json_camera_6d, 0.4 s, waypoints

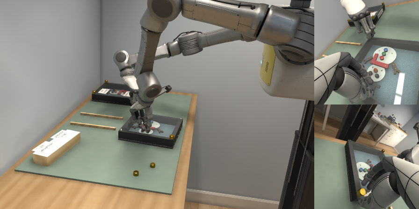R -98 10 1547, -8 94 33, 63 30 -72, 24, tips 15 31 134, 26 71 135, 6 71 135, -11 44 65. L -44 94 1355, 19 92 35, 61 17 -77, 5, tips 17 -40 135, 26 -61 135, 7 -61 135, -11 -43 71. Base. Camera 635, 6 -93 -35
{"right": {"position": [-0.098, 0.010, 1.547], "rotation": [0.775, -0.153, 0.613, 0.627, 0.301, -0.718], "gripper": 0.024, "thumb": [0.015, 0.031, 0.134], "index": [0.026, 0.071, 0.135], "middle": [0.006, 0.071, 0.135], "ring": [-0.011, 0.044, 0.065]}, "left": {"position": [-0.044, 0.094, 1.355], "rotation": [0.772, -0.358, 0.526, 0.608, 0.173, -0.775], "gripper": 0.005, "thumb": [0.017, -0.040, 0.135], "index": [0.026, -0.061, 0.135], "middle": [0.007, -0.061, 0.135], "ring": [-0.011, -0.043, 0.071]}, "base": [0.000, 0.000, 0.000]}

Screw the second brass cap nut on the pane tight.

{"right": {"position": [-0.099, 0.009, 1.547], "rotation": [-0.034, -0.347, 0.937, 0.997, 0.047, 0.054], "gripper": 0.025, "thumb": [0.015, 0.030, 0.134], "index": [0.026, 0.072, 0.135], "middle": [0.006, 0.072, 0.135], "ring": [-0.011, 0.043, 0.071]}, "left": {"position": [-0.043, 0.100, 1.357], "rotation": [0.771, -0.363, 0.524, 0.607, 0.169, -0.776], "gripper": 0.015, "thumb": [0.017, -0.040, 0.135], "index": [0.026, -0.062, 0.135], "middle": [0.009, -0.080, 0.143], "ring": [-0.011, -0.043, 0.072]}, "base": [0.000, 0.000, 0.001]}
